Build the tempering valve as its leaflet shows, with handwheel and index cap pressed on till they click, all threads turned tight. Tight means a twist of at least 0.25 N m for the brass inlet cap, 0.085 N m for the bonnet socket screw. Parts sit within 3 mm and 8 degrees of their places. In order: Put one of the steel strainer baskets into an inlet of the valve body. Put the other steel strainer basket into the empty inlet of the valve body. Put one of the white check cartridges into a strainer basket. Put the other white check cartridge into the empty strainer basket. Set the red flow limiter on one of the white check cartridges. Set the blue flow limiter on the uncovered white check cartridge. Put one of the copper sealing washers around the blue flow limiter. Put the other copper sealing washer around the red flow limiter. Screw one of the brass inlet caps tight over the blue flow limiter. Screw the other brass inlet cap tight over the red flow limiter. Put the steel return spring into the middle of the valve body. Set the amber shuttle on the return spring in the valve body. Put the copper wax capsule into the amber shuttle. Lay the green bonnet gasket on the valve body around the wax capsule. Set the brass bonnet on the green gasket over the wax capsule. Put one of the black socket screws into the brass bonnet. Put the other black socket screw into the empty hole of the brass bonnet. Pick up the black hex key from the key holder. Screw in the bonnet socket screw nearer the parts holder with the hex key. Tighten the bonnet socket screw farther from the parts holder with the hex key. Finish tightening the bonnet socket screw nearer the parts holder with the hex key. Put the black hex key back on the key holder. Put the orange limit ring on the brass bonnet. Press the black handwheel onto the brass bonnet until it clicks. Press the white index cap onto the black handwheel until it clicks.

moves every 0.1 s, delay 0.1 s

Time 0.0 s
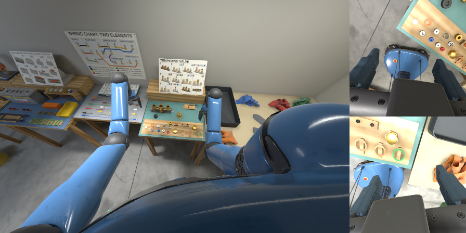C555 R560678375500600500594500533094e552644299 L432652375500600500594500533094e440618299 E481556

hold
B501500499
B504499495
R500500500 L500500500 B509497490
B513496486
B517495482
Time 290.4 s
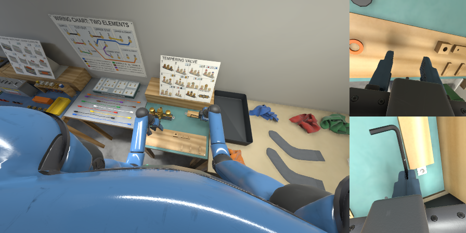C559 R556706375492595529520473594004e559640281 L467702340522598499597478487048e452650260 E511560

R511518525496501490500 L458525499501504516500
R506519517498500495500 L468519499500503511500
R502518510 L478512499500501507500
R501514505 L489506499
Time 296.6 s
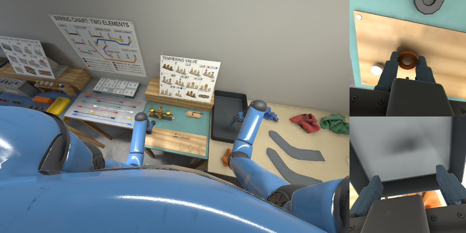C559 R614686343500600500598500482094e576641274 L451711343500600500598500482032e452650263 E511560

L519471536
L520471538
L520471538
L520471538
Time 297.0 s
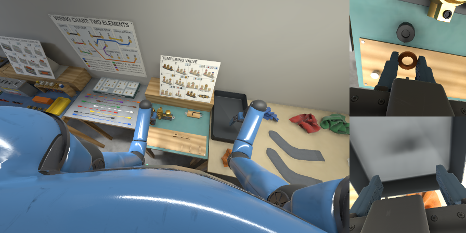C559 R613686343500600500598500482094e576641274 L460699359500600500598500482032e453648280 E511560

L520472537
L518475534
L516484531
L514492527
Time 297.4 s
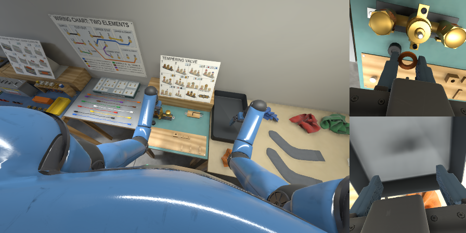C559 R613686343500600500598500482094e576641274 L468689375500600500598500482032e457642297 E511560

L511499520
L508503514
L504503507
hold
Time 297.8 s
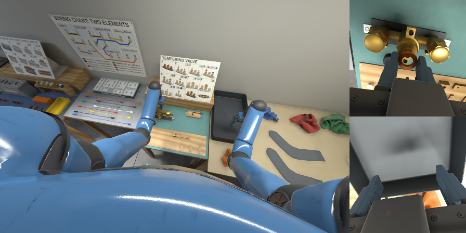C559 R613686343500600500598500482094e576641274 L471689381500600500598500482032e459638302 E511560

hold
hold
hold
L499505500
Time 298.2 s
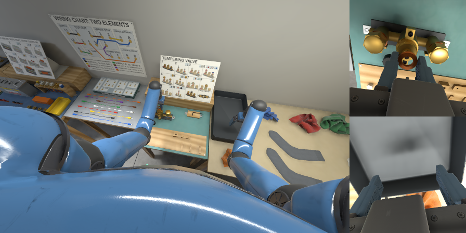C559 R614686343500600500598500482094e576641274 L471689382500600500598500482032e459638303 E511560

L498509500
L499511499
L500511500
L500509500
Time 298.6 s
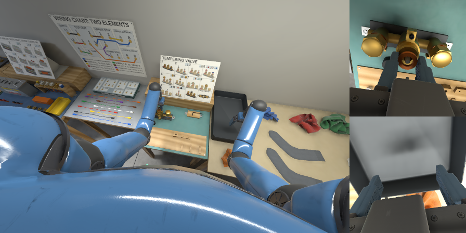C559 R614686343500600500598500482094e576641274 L471693381500600500598500482032e459638303 E511560

L500506500500500500510
L500504499
hold
hold
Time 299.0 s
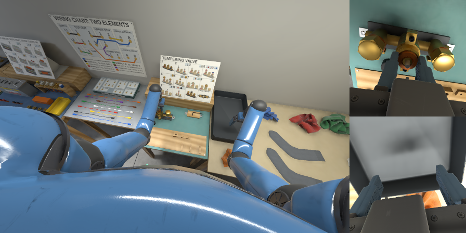C559 R613686343500600500598500482094e576641274 L471696381500600500598500482035e458638303 E511560

hold
hold
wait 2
L499491500
L498482499
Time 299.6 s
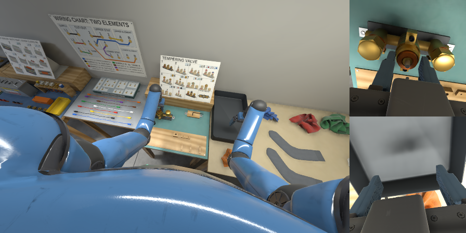C559 R614686343500600500598500482094e576641274 L471695381500600500598500482042e458638303 E511560

L494482492500502500500
L488487484500504500500
L483495478500505500500
L480504474500507500508
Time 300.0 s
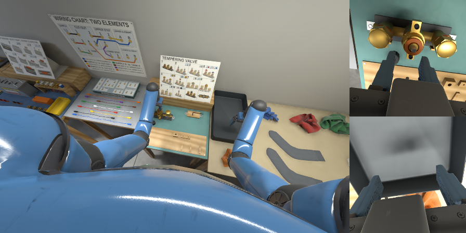C559 R613686343500600500598500482094e576641274 L466689375500600500597500477042e456642297 E511560

L481515475500509500500
L484525479500510500500
L486534483500509500500
L489538486500509500500
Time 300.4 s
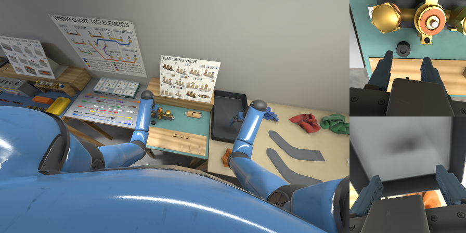C559 R614686343500600500598500482094e576641274 L459697367500600501594500465050e454645288 E511560

L493532491500507500500
L496522494
L498511497500501501500
hold
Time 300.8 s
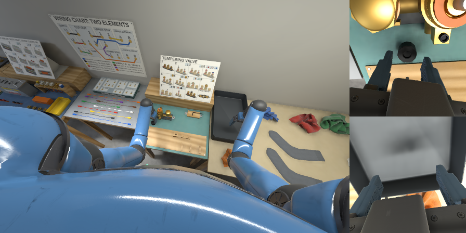C559 R614686343500600500598500482094e576641274 L457709363500600500591500458050e453647283 E511560

L500499501500500500500
L500499501
L500501500
L500510500
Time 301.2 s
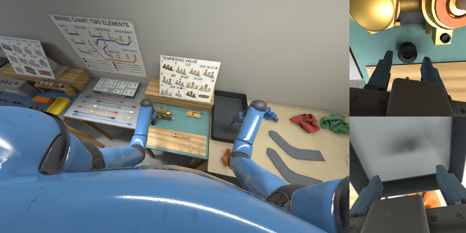C559 R613686343500600500598500482094e576641274 L456710363500600500591500458050e453647283 E511560

L500518500
L500518500
L500513500
L500506500
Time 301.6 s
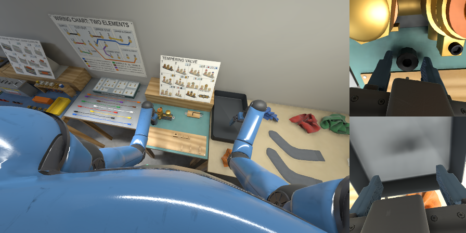C559 R614686343500600500598500482094e576641274 L456716363500600500591500458050e453646284 E511560

hold
L500500499
L500500499500500500476
hold
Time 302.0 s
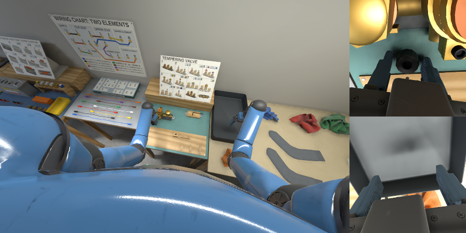C559 R614686343500600500598500482094e576641274 L456717363500600500591500458050e453646284 E511560

hold
hold
hold
hold
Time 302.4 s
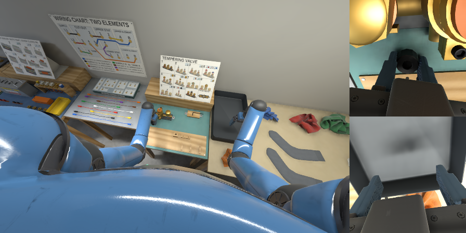C559 R614686343500600500598500482094e576641274 L456717363500600500591500458037e453646284 E511560

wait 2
L500490501
L502478503
L505467506
L508460509
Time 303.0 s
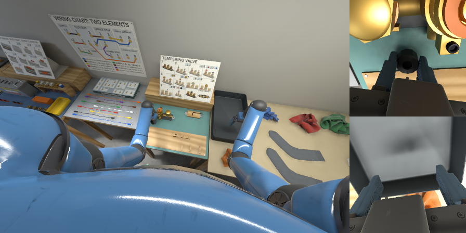C559 R614686343500600500598500482094e576641274 L457713364500600500591500458037e453646284 E511560

L509463511
L509469512
L513471517
L517472522
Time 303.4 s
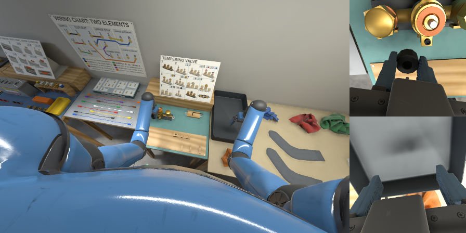C559 R613686343500600500598500482094e576641274 L460697368500600500591500458037e454645289 E511560

L519476524
L519483523
L515493518
L509501512
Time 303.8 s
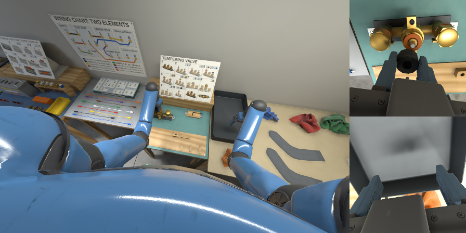C559 R613686343500600500598500482094e576641274 L469687379500600500591500458037e458639302 E511560

L504503506
L501501501
hold
hold
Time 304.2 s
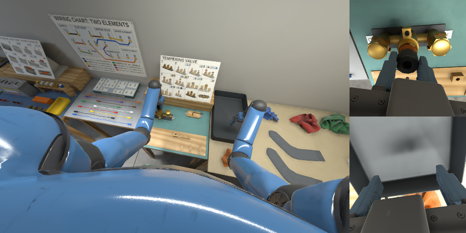C559 R614686343500600500598500482094e576641274 L471687382500600500591500458037e459638303 E511560

L500505499500501500500
L500509499
L500510500
L500509500
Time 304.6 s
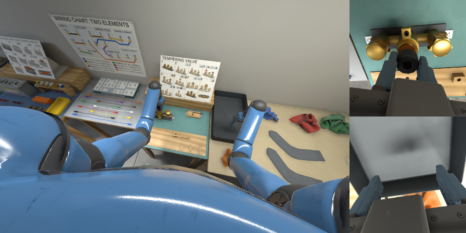C559 R613686343500600500598500482094e576641274 L471689382500600500590500457037e459638303 E511560

L500508500
L500507500
L499508499
L499511499
